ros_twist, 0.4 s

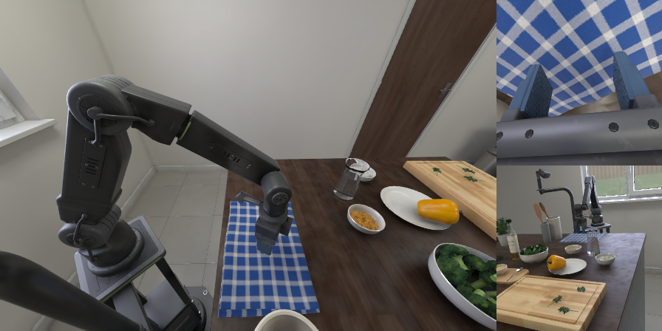R 311 -308 57, 0 0 -100, 96 29 0, 68. Camera 83 -440 492, 59 55 -59, 69 -73 0

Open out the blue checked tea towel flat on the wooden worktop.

twist: {linear: {x: 0.008, y: -0.035, z: 0.013}, angular: {x: 0.00, y: 0.00, z: 1.35}}
gripper: {position: 0.038}
